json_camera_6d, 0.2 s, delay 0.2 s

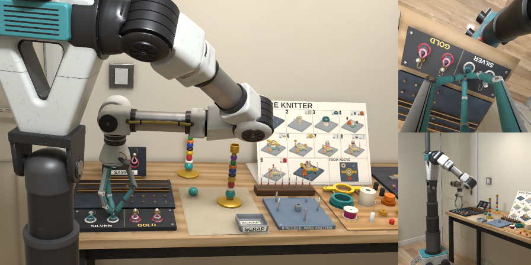R -243 217 1392, -7 94 33, -100 -6 -4, 8, tips 0 -8 199, 10 6 199, -10 5 199. Base. Camera 720, 7 -94 -33
{"arm": {"position": [-0.243, 0.217, 1.392], "rotation": [0.013, 0.336, -0.942, -0.997, -0.064, -0.036], "gripper": 0.008, "thumb": [0.000, -0.008, 0.199], "index": [0.010, 0.006, 0.199], "middle": [-0.010, 0.005, 0.199]}, "base": [0.000, 0.000, 0.000]}

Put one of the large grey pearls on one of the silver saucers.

{"arm": {"position": [-0.242, 0.218, 1.392], "rotation": [0.012, 0.335, -0.942, -0.997, -0.063, -0.036], "gripper": 0.009, "thumb": [0.000, -0.010, 0.199], "index": [0.011, 0.006, 0.199], "middle": [-0.011, 0.006, 0.199]}, "base": [0.000, 0.000, 0.000]}
